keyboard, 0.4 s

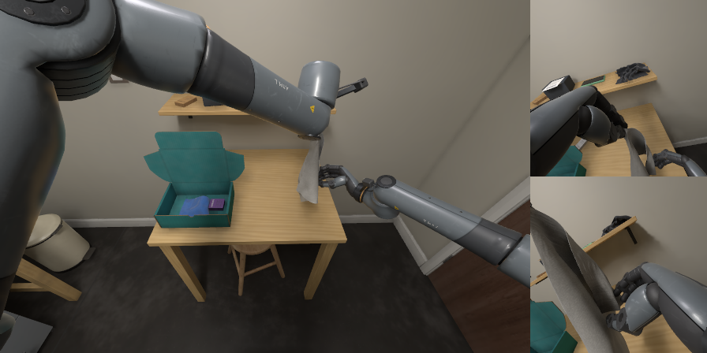R 192 479 524, -90 34 27, 25 -10 96, 31, tips 17 23 124, 26 71 125, 6 71 124, -15 70 121. L 145 282 534, 30 93 22, 26 14 -95, 0, tips 14 -43 123, 24 -50 125, 6 -49 126, -13 -47 121. Base. Head 0 42. Camera 1450, 0 67 74, 100 0 0

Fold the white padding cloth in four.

R> d26 r9 s8
